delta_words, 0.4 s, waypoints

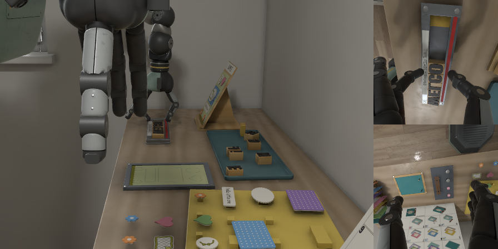R -73 106 406, 0 100 0, -1 0 100, 126, tips 0 -75 145, 23 74 147, 0 74 147, -23 74 147. L -89 348 1367, -4 100 0, 100 4 6, 46, tips 0 33 145, 23 -94 136, 0 -31 146, -23 -94 136. Base. Camera 398, 0 26 96, 100 -1 0

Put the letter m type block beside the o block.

R right 0 tipaway 0 L right 35 up 31 near 44 ccw 7 open 1t500500500i500492494m500500500r500492494 B500500500
